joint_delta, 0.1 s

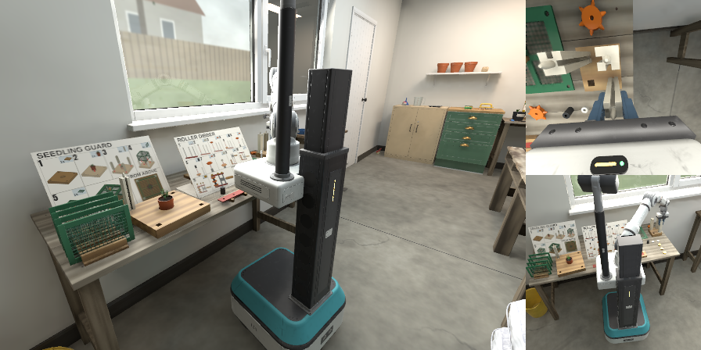R joints 42 55 69 1 56 -50, 567 -452 856, 1 0 -100, 13 -99 0, 26. Torso joints 483. Base. Camera -638 767 1209, 69 -64 -35, -68 -73 0

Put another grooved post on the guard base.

R500494500500506500492 B500500500
